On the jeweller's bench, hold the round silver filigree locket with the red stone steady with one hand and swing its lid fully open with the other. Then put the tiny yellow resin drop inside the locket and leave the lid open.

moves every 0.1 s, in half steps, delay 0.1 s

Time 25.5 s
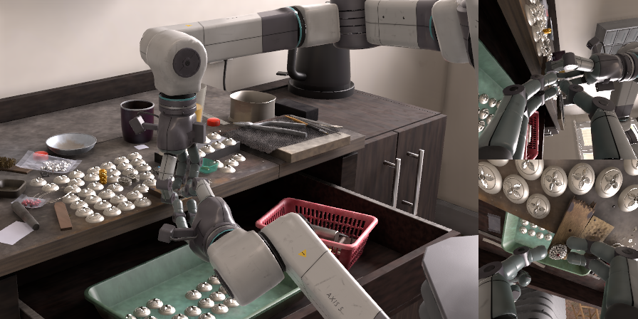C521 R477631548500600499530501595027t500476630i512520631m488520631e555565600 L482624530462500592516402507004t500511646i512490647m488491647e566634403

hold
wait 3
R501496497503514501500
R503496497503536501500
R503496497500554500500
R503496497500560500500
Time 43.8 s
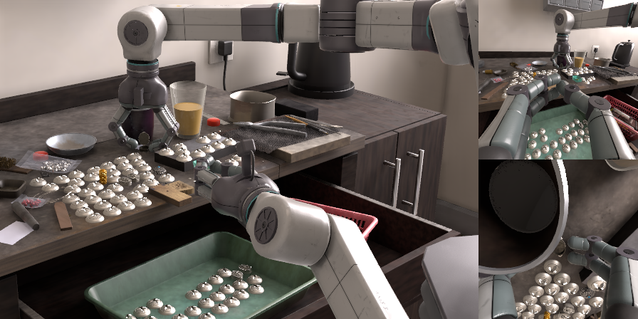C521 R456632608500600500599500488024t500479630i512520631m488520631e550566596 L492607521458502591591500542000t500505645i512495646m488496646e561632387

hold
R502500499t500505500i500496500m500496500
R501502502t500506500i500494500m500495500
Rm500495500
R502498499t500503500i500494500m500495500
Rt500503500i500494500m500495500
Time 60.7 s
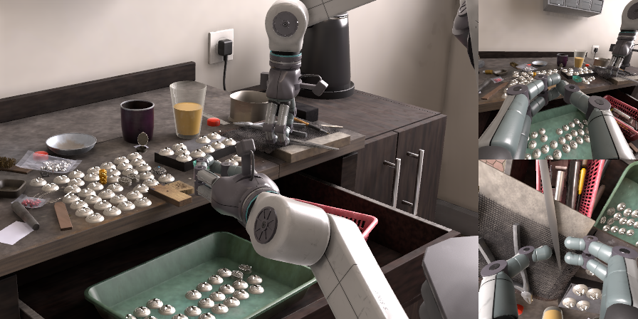C521 R522627610500600499467500406016t500483629i512516631m488516630e609531605 L492607521458502591591500542000t500505645i512495646m488496646e561632387

Re481470494
Re478468493
Re476468491
Re476466491
Re478470491
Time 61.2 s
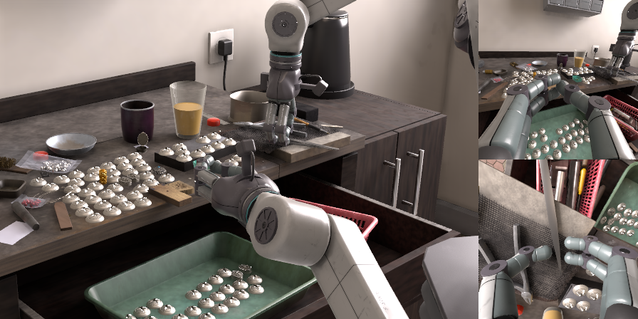C521 R522628610500600499467500406016t500483629i512516631m488516630e604522603 L492607521458502591591500542000t500505645i512495646m488496646e561632387

R502490499
R503482497
R504474494504500501500
R511472490512500498500
R519472481523498492500e494472487
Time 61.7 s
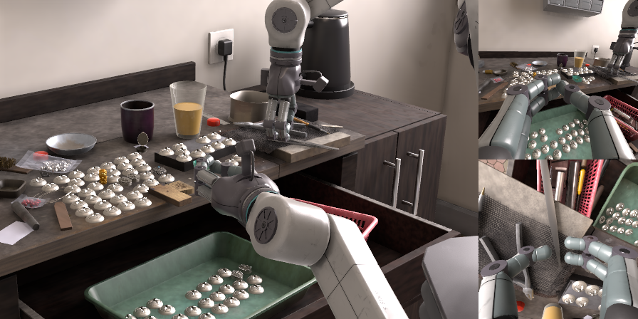C521 R522625610500600500467500406016t500483629i512516631m488516630e603516601 L492607521458502591591500542000t500505645i512495646m488496646e561632387

R524474473532496489500e486466484
R531478466542494486500e469458479
R536480464548494486500e454456476
R536484464552494484500
R535490467550496485500
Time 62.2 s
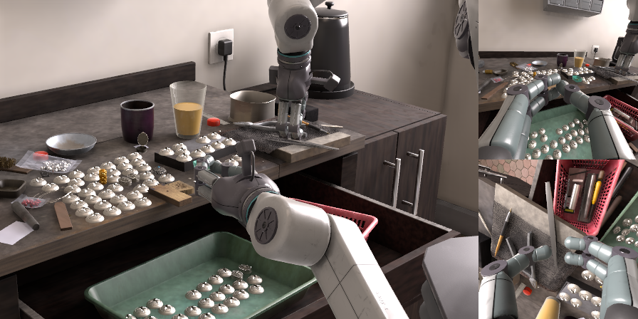C521 R529620604509595530472532409016t500483629i512516631m488516630e598506595 L492607521458502591591500542000t500505645i512495646m488496646e561632387

R533500474550496485500
R530508481550498485500
R526516489550500485500
R525520492551500487500e387564509
R525520493549500488500
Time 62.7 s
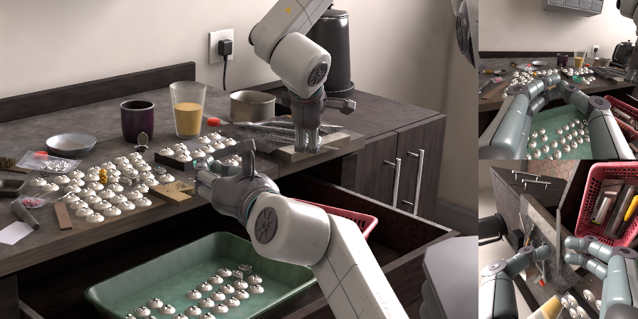C521 R537620599519570568481571432016t500483629i512516631m488516630e575506594 L492607521458502591591500542000t500505645i512495646m488496646e561632387

R524520496547500488500
R520520502544500487500
R517524507542500488500
R510522511535500490500
R506516513525500493500e457558491
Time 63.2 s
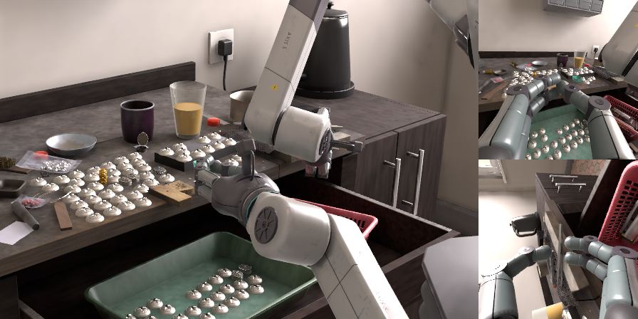C521 R542625600525535590491594467016t500483629i512516631m488516630e548524590 L492607521458502591591500542000t500505645i512495646m488496646e561632387

R503508509514500497500e489538504
Re499518504
R502496499502500499500
hold
hold
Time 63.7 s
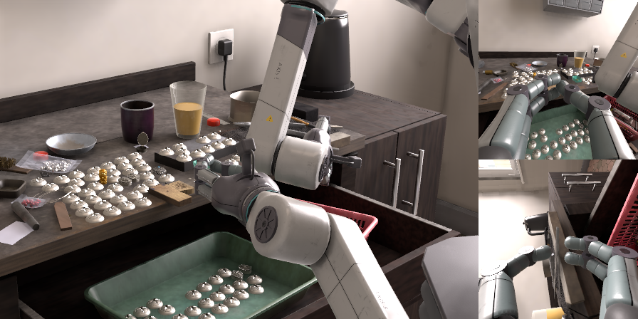C521 R542628602526523594493597478016t500483629i512516631m488516630e542532589 L492607521458502591591500542000t500505645i512495646m488496646e561632387

hold
hold
hold
R502498499
hold
hold
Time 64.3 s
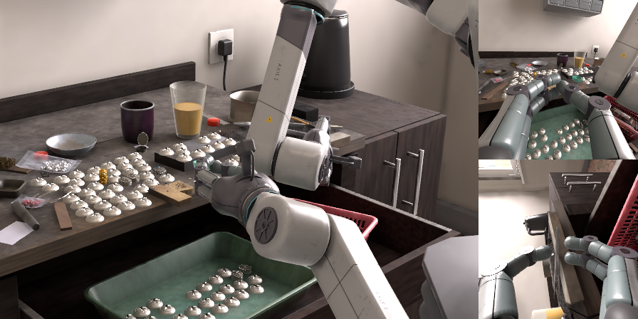C521 R542628602526522594494597479016t500483629i512516631m488516630e542532589 L492607521458502591591500542000t500505645i512495646m488496646e561632387

hold
R503496501498498501500
R504496505
R505498509496500501500
R506500511496500501500
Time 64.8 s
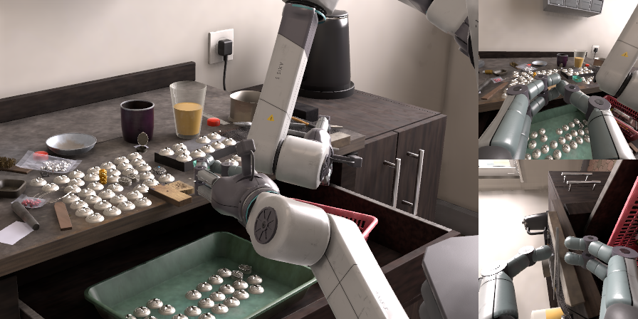C521 R542628603525523594494597477016t500483629i512516631m488516630e543531590 L492607521458502591591500542000t500505645i512495646m488496646e561632387

R506500513494500502500
R508498512
R506498511496500501500
R504498507
hold
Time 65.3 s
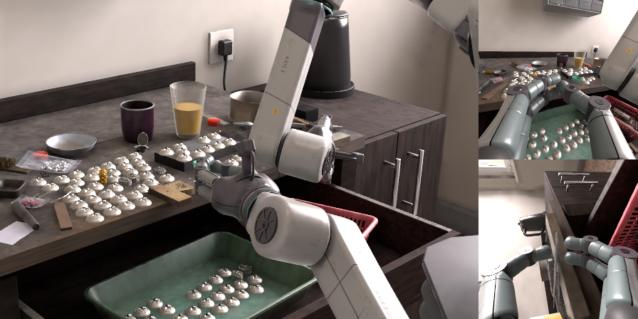C521 R543629607525528593493596473016t500483629i512516631m488516630e547530592 L492607521458502591591500542000t500505645i512495646m488496646e561632387

R503496501
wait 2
R504496499t500503500i500497500m500498500
R504498499498498501500t500505500i500495500m500495500
R504498499t500505500i500495500
R504496499500500500500t500504500i500495500m500495500
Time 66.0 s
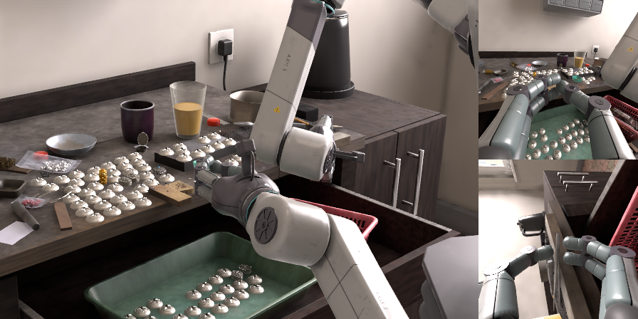C521 R544629607525528593493596473010t500486629i512513631m488513630e548529592 L492607521458502591591500542000t500505645i512495646m488496646e561632387

Rt500503500i500495500m500495500
R501496497t500503500i500495500m500495500
Rt500501500i500495500m500495500
Rt500500499i500499499m500501500
Rm500501500
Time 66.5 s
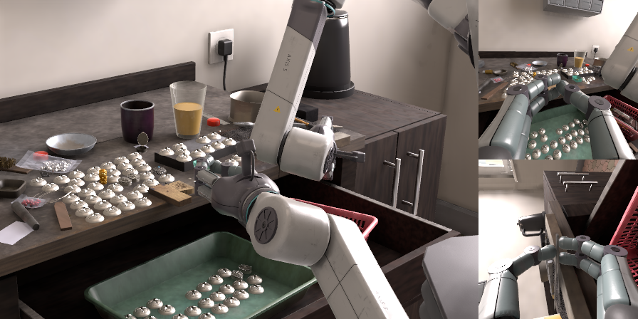C521 R544629607525528593493596473001t500489630i512507631m488507631e548529592 L492607521458502591591500542000t500505645i512495646m488496646e561632387

Rt500501499
Rt500503499i500498499m500498499
hold
hold
Rt500501500m500499500
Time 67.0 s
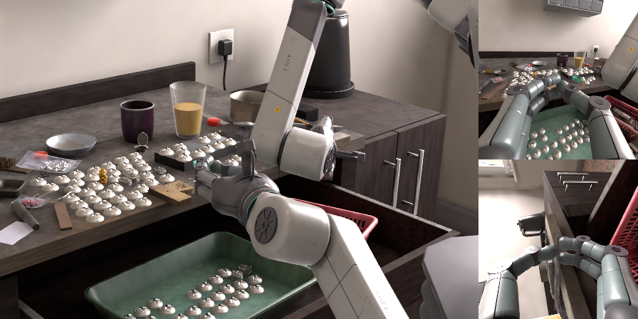C521 R544629607525528593493596473001t500490629i512508631m488507630e548529592 L492607521458502591591500542000t500505645i512495646m488496646e561632387

hold
R502492499
R504484499t500502499
R506472498
R508464497i500499500
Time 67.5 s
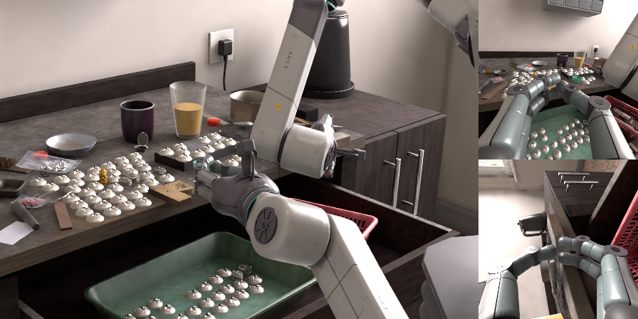C521 R544628607525528593493596473001t500489630i512507631m488507631e548528593 L492607521458502591591500542000t500505645i512495646m488496646e561632387

R502456499496496495500
R494452502492492488500
R484450503487488479500
R475448507481484470500
R468446511477480463500
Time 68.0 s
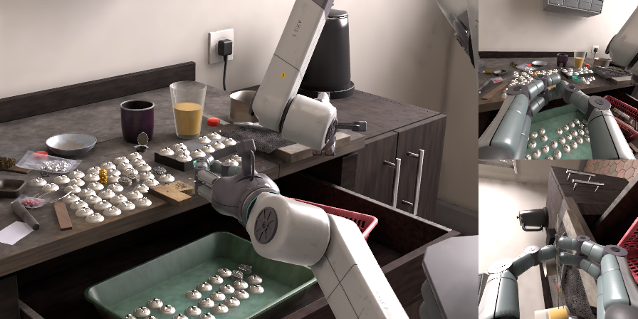C521 R542617608522533592505594465001t500490630i512508631m488507631e555517592 L492607521458502591591500542000t500505645i512495646m488496646e561632387

R465444514474478462500
R464442512472476461500e570446493
R464444512472476461500e577466503
R460452514471476459500e572486513
R456460513474476460500e548494509
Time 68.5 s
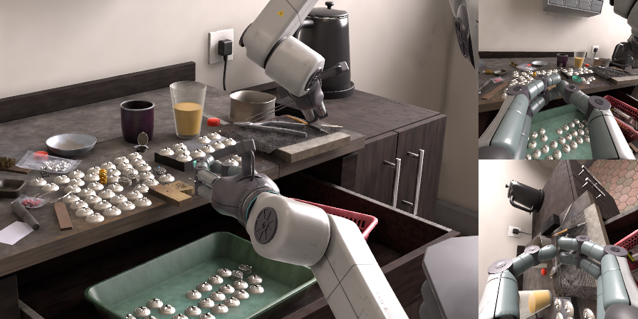C521 R533604611517548586543575450001t500490630i512507631m488508631e571501589 L492607521458502591591500542000t500505645i512495646m488496646e561632387

R449472513474476460500
R443484513474476460500
R439494514471474459500
R439498514471474459500m500498499
R439498514472476461500
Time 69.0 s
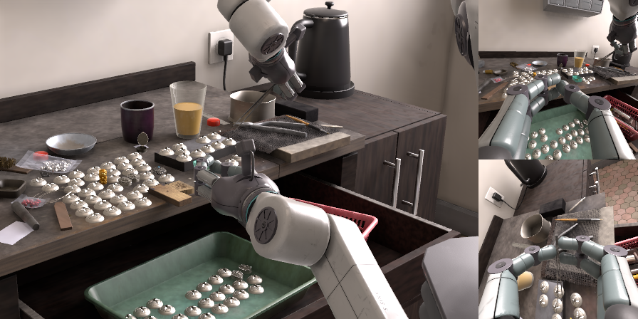C521 R518600615520562576575540448001t500490630i512507631m488507631e576501590 L492607521458502591591500542000t500505645i512495646m488496646e561633387

R441498514474476462500
R447502512476478466500
R456510509480482471500
R468520507485486480500
R484530503492492490500
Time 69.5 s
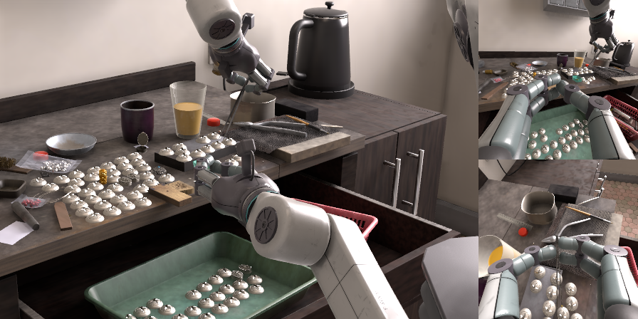C521 R505602618527570566591504458001t500490630i512508631m488507631e567507591 L492607521458502591591500542000t500505645i512495646m488496646e561633387

R496532501
R502526499500498500500
R501516497
hold
hold
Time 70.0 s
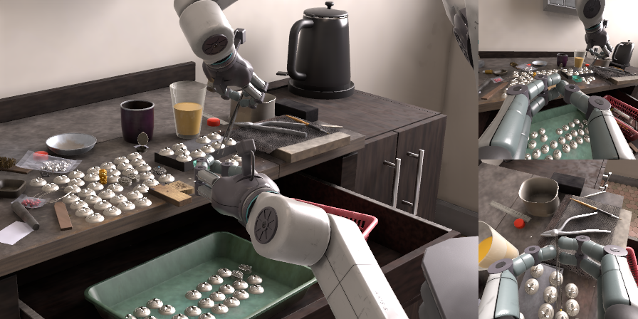C521 R503610619528571565592500461001t500490630i512508631m488507631e562511591 L492607521458502591591500542000t500505645i512495646m488496646e561633387

hold
R504496499
hold
R504496499
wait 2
R503496497500502500500
R501502491498508494500
R499508485496512489500
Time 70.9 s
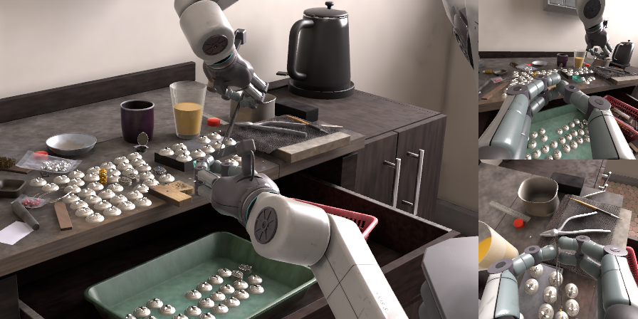C521 R503610619529571565591500460001t500490630i512508631m488507631e562511591 L492607521458502591591500542000t500505645i512495646m488496646e561633387

R498510488497508491500
R500506494
R504504499
R505502502
R505502502
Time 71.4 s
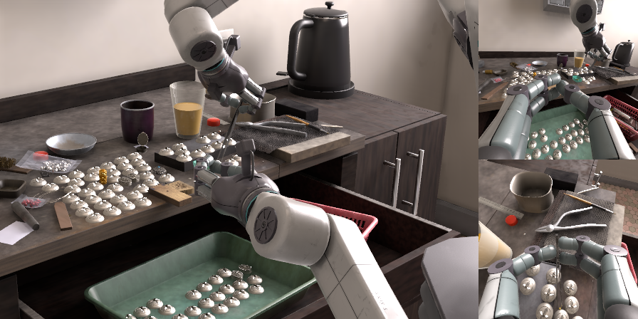C521 R503613617535570562589494455001t500490630i512508631m488507631e557513590 L492607521458502591591500542000t500505645i512495646m488496646e561633387

hold
R501498497
hold
hold
R503496497
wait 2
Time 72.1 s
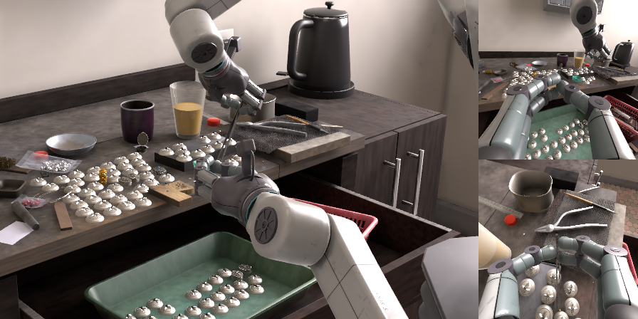C521 R503613617535570562589494455001t500490630i512508631m488507631e556513590 L492607521458502591591500542000t500505645i512495646m488496646e561633387

R501496497m500498498
hold
hold
R501496497
hold
hold
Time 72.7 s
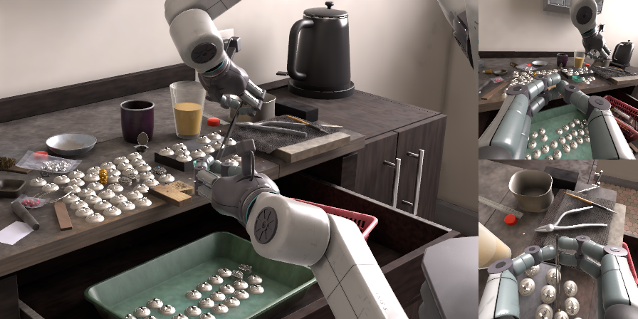C521 R503613617535570562589494455000t500490630i512508631m488507630e556513590 L492607521458502591591500542000t500505645i512495646m488496646e561633387

hold
hold
Rt500503498
R503496497m500498499
R505496496i500498499
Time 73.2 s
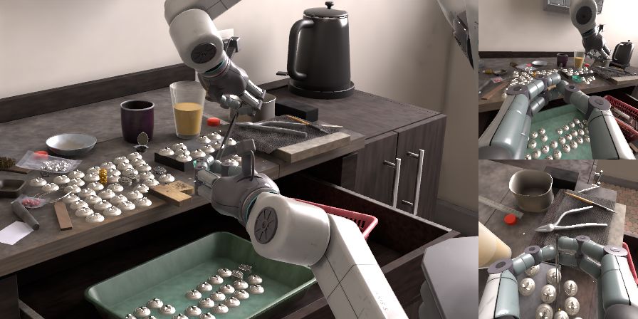C521 R503613617535570562589494455000t500490629i512508631m488507630e556513590 L492607521458502591591500542000t500505645i512495646m488496646e561633387

hold
hold
hold
R502496499
R503498501
hold
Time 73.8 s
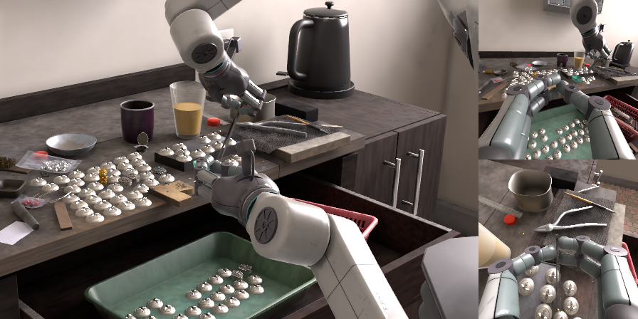C521 R503613617535570562589495455000t500490629i512508631m488507630e556513590 L492607521458502591591500542000t500505645i512495646m488496646e561633387

R503498501
hold
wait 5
Ri500497499
hold
hold
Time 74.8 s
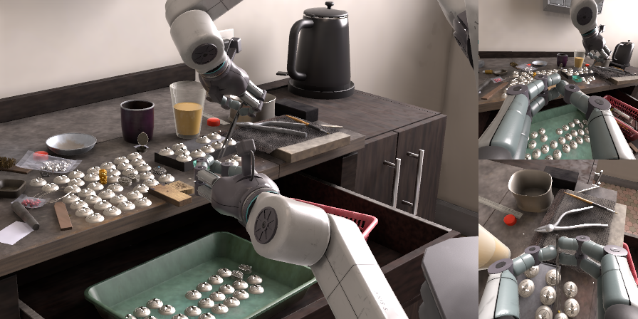C521 R503614617535570562589494455000t500490629i512507631m488507630e556514591 L492607521458502591591500542000t500505645i512495646m488496646e561633387

hold
hold
hold
hold
hold
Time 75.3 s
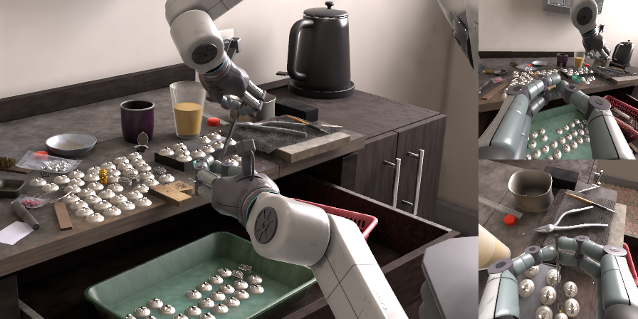C521 R503614617535570562589494455000t500490629i512507631m488507630e556514591 L492607521458502591591500542000t500505645i512495646m488496646e561633387

Rt500504498m500497499
hold
R501496497
hold
hold
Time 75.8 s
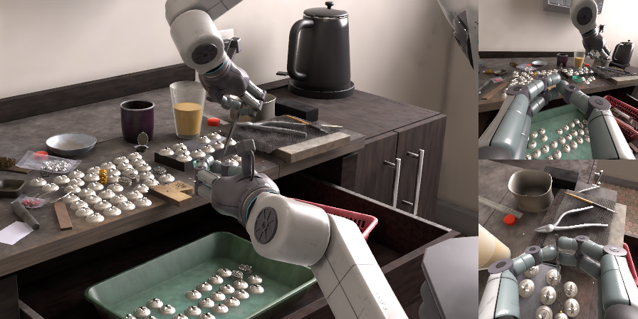C521 R503614617535570562589494455000t500490629i512507631m488507630e556514591 L492607521458502591591500542000t500505645i512495646m488496646e561633387

hold
hold
hold
hold
hold
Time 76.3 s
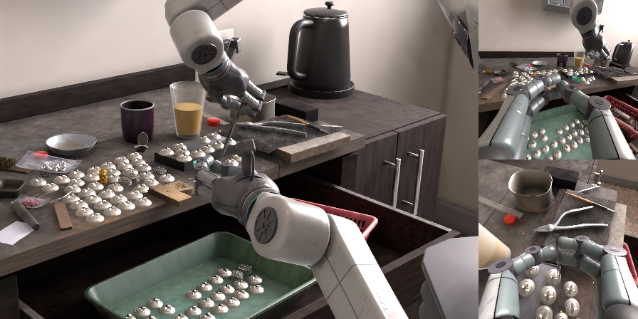C521 R503614617535570562589494455000t500490629i512507631m488507630e556514590 L492607521458502591591500542000t500505645i512495646m488496646e561633387

R503494497
R503492497i500497498
R504490499
R502490499
R501488497
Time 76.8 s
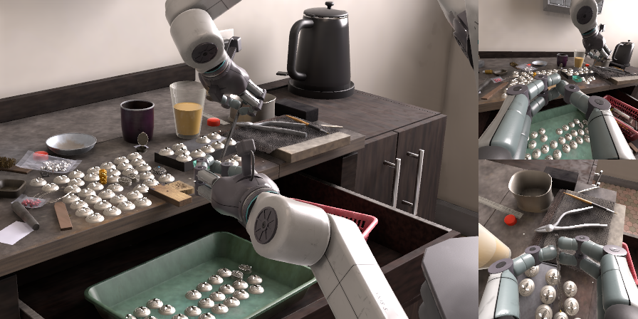C521 R503613617535570562589495455000t500490629i512507631m488507630e557513591 L492607521458502591591500542000t500505645i512495646m488496646e561633387

R501486497
R501482497
R502482499
hold
R504494499
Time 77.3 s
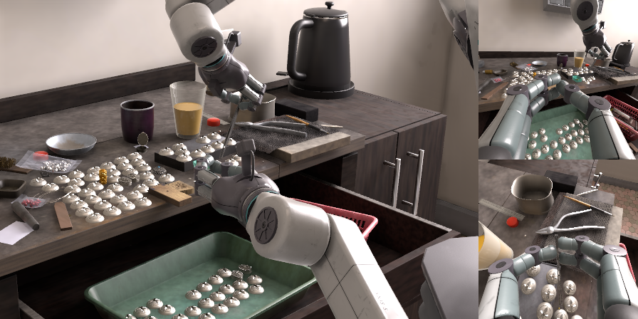C521 R503610617535570562589495455000t500490629i512507630m488507630e558512590 L492607521458502591591500542000t500505645i512495646m488496646e561633387

hold
hold
R501498497
R499500498501498502500i500498499
R499502498t500503499
R502502499501498504500
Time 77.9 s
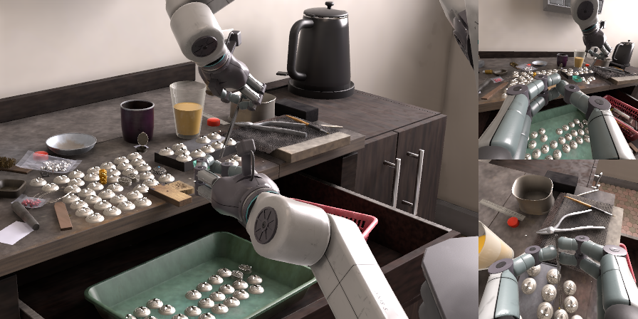C521 R503611617534570562590495456000t500490629i512507630m488507630e558512590 L492607521458502591591500542000t500505645i512495646m488496646e561633387

R502500499m500498499
Ri500498500
hold
Rt500502498
Ri500498499
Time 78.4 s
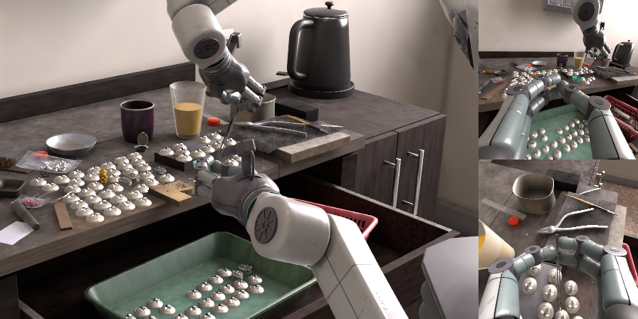C521 R503611617533571563590496456000t500490630i512507631m488507630e558512591 L492607521458502591591500542000t500505645i512495646m488496646e561633387

hold
Rt500502499
hold
hold
Ri500499499m500499499
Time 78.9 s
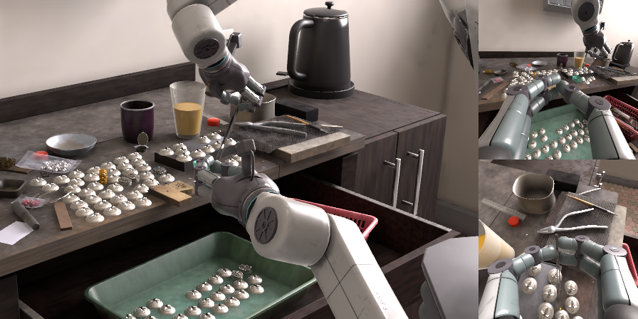C521 R503611617533571563590496456000t500490629i512507631m488507630e558512591 L492607521458502591591500542000t500505645i512495646m488496646e561633387

hold
hold
R503500497499500498500
R503506497
R503506497499502498500
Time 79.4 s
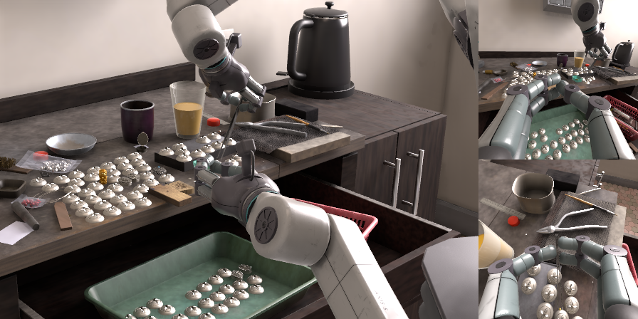C521 R503612617534571562590495456000t500490629i512507631m488507630e558512591 L492607521458502591591500542000t500505645i512495646m488496646e561633387

R501502497
R501500496
hold
hold
hold
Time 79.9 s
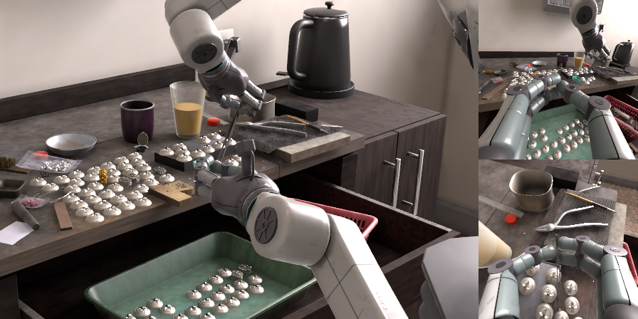C521 R503613617535570562589495456000t500490629i512507631m488507630e556513590 L492607521458502591591500542000t500505645i512495646m488496646e561633387

R502498499t500503498i500498499m500497499
hold
R499496498i500497499
hold
hold
hold
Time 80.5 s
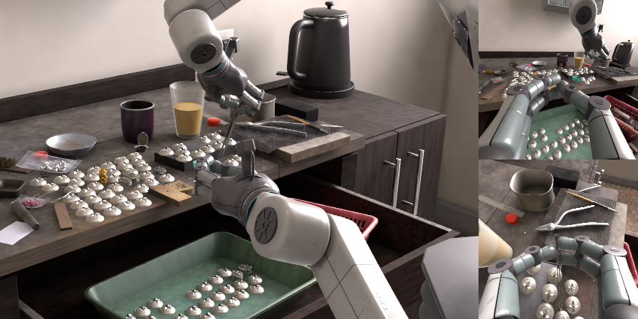C521 R502613617535571562590495456000t500490629i512507631m488507630e556513590 L492607521458502591591500542000t500505645i512495646m488496646e561633387

hold
R502496499
hold
R504496499
R504496499
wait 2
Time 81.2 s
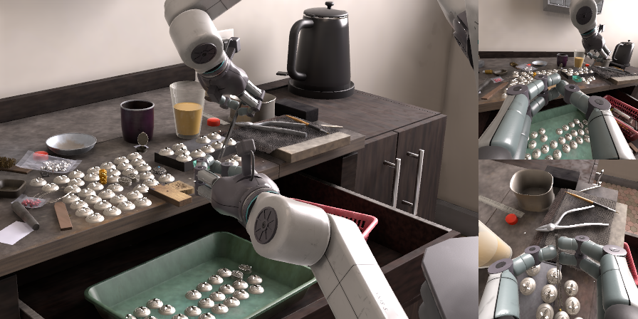C521 R503613617535571562590495456000t500490629i512507631m488507630e556513590 L492607521458502591591500542000t500505645i512495646m488496646e561633387

hold
Rt500504498
Ri500497498m500497498
hold
hold
hold
